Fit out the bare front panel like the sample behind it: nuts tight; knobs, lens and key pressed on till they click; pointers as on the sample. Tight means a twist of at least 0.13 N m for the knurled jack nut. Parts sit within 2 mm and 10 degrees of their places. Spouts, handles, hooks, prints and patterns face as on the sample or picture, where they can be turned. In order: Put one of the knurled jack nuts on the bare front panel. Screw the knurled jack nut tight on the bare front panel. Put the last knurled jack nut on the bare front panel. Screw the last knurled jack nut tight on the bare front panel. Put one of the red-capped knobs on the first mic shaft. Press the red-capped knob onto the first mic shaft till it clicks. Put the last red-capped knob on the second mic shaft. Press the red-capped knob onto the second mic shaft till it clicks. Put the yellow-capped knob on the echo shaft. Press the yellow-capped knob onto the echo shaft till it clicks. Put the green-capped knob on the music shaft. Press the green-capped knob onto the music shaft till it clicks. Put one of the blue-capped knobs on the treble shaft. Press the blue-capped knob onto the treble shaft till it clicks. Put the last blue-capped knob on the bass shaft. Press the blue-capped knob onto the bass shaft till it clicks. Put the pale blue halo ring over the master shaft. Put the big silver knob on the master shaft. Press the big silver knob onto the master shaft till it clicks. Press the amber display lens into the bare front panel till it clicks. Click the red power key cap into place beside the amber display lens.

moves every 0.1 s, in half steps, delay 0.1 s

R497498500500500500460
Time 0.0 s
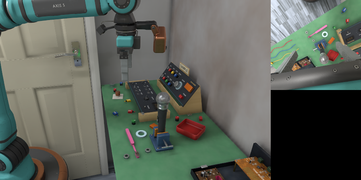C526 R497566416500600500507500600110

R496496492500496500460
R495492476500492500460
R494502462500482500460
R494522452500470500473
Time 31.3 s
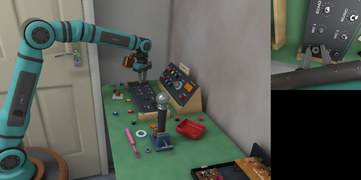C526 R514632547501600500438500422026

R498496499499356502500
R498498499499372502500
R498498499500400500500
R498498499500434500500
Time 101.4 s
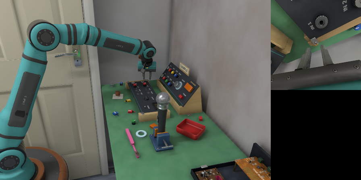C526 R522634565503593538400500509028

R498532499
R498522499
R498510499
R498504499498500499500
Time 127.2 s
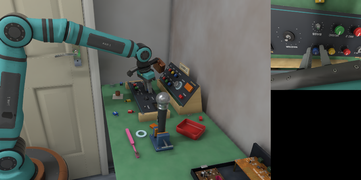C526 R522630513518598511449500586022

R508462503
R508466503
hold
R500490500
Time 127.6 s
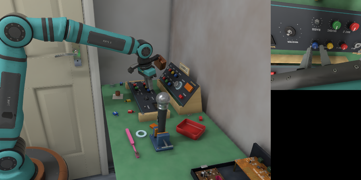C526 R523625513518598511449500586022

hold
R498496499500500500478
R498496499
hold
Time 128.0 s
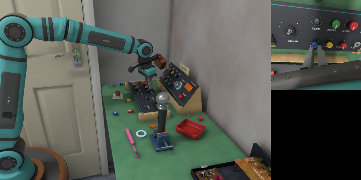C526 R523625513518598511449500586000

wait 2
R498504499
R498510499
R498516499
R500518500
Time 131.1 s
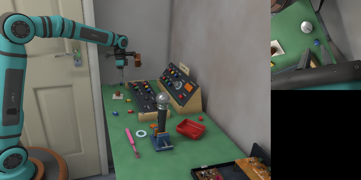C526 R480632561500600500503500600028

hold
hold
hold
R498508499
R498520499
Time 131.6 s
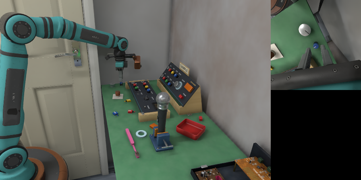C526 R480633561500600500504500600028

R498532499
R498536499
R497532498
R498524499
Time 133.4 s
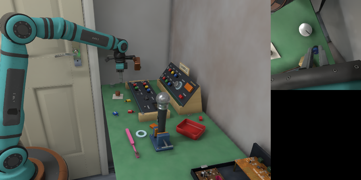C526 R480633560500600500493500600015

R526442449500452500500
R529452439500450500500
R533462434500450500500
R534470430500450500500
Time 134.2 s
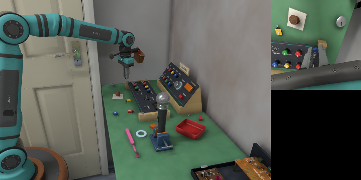C526 R491622539500600500440500580015

R537490425500452500500
R537494425498450499500
R537496425498450499500
R537500425498450499500
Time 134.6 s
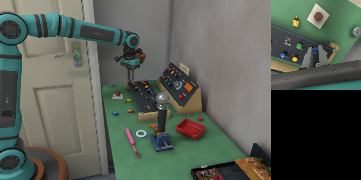C526 R497621529500600500423500563015

R537504425500450500500
R537510425500450500500
R535516428500452500500
R529524439500454500500
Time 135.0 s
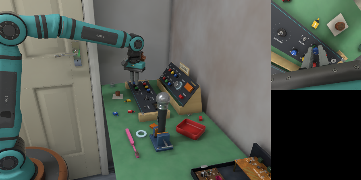C526 R504623515500600500407500536015

R523528450500460500500
R513522470500472500500
R506512482
hold
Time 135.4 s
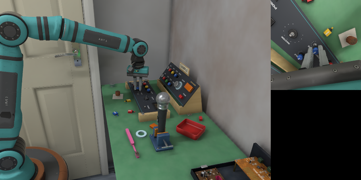C526 R507627509500600500402500518015

hold
hold
R498506499
R499514502500498500500
R499520502
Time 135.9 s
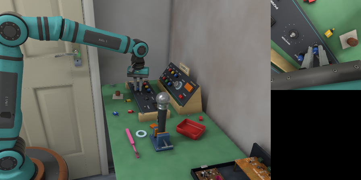C526 R507627509500600500402500518015

R498520499
R498512499
R498506499501500498500
hold
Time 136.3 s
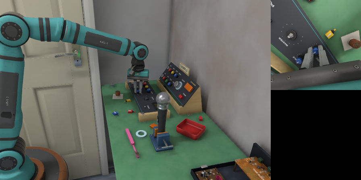C526 R507630509500600500401500517015

hold
hold
R498500499500500500510
R498500499500500500506
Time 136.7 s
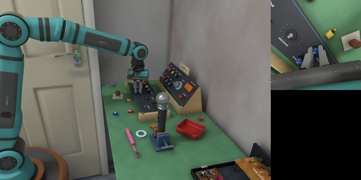C526 R507630509500600500401500517015

hold
hold
R497486498
R497472498
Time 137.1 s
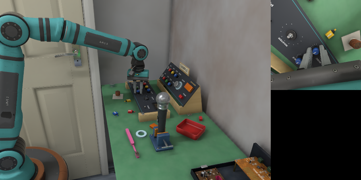C526 R507631509500600500401500517021

R498464499
R498468499
R498480499
hold
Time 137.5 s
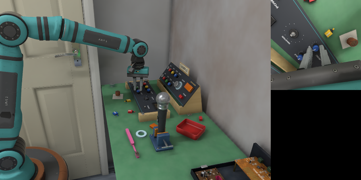C526 R507626509500600500401500517021

hold
R498496499500500500478
hold
hold
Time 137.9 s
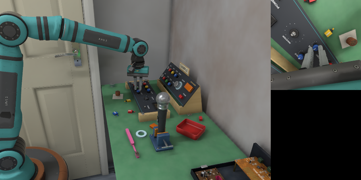C526 R507626509500600500401500517004

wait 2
R497504498
R497510498
R498516499
R498518499
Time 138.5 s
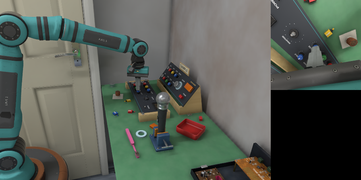C526 R507627509500600500401500517000

R498522499
R498528499
R498532499
R498538499
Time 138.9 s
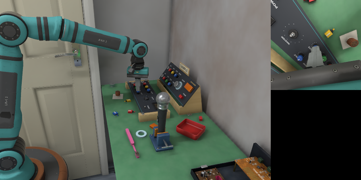C526 R507627509501600500401500517000

hold
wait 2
R498514499
R498492493500502500500
R499472469508510499500
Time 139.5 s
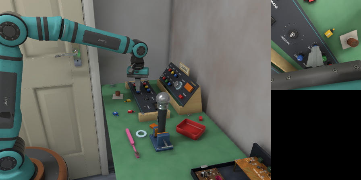C526 R507627509500600500401500517000

R499456436518518496540
R498450408526526492540
R497458392530532490540
R501474387531534489531
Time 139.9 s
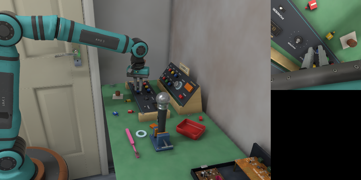C526 R507623501502600508403500525025

R503484384533536487500
R505490382532534484500
R505494382531536483500
R505498382529534482500
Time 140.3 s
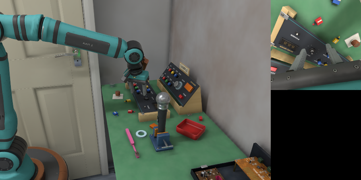C526 R508620481513595527411500545056

R506502381529536482500
R506506381529534479500
R506510381527536478500
R506514381525536477500
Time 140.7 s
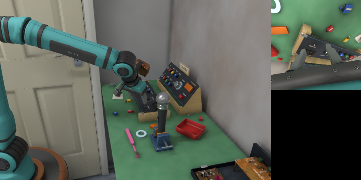C526 R509620464527589537420499560056

R507522382524536475500
R508532385522536474500
R507542392521534473500
R506552416517530475500
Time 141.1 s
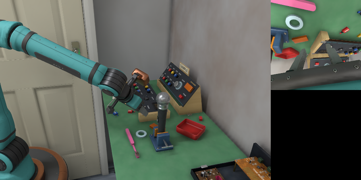C526 R510623444547578542434499575056

R504552445513524480500
R502540471507516488500
hold
hold
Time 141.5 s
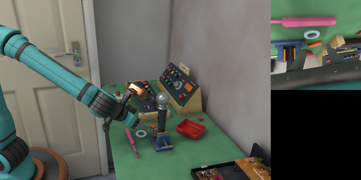C526 R511632433562567541446499584056

hold
hold
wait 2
R498498503
hold
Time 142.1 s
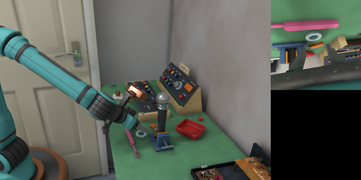C526 R511633432563567540446500584056

hold
hold
R499498502
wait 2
R499508502
R499518502
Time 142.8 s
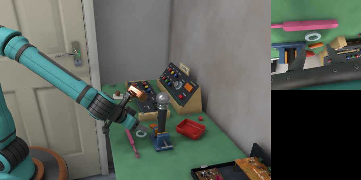C526 R511633433563567540446500584056

R499530502
R500536500
R498532499
R498524499
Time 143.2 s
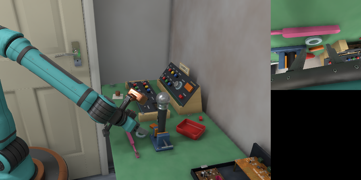C526 R511638433563567540446500584056

R497512500
hold
hold
R499498502500500500460
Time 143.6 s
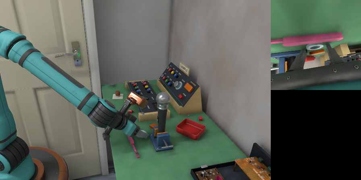C526 R511640433563567540446500584056

R499498502500500500460
R499498502500500500460
R500498500500500500490
R498498499500500500490
R498498499500500500490
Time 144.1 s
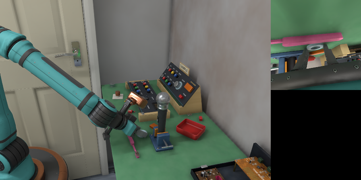C526 R511640433563567540446500584041

hold
hold
R499498502
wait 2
R499476504498502499500
R500454510
R502426530500506500500
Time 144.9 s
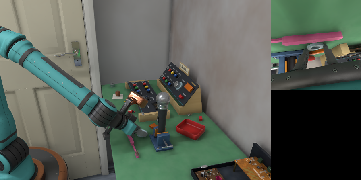C526 R511638433563567539447500585041

R506414555500510500500
R509414583500514500500
R511426604501514498500
R514442617501516498500
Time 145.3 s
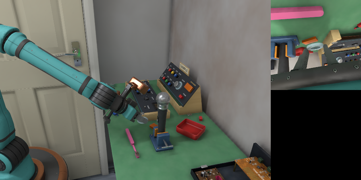C526 R512626442565567536452500588041

R515456625501514498500
R517468629501514498500
R515478632501514498500
R515486632501514498500
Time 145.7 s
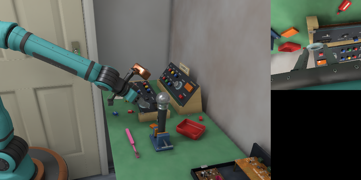C526 R516620465568567529460500592041

R515494632501514498500
R515506628501514498500
R514516619501514498500
R510526596501512498500
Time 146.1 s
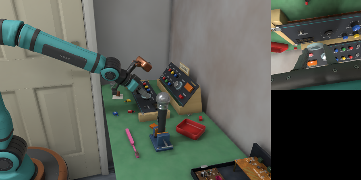C526 R519620486570567523468500595041

R505530569501508498500
R502524540
hold
hold
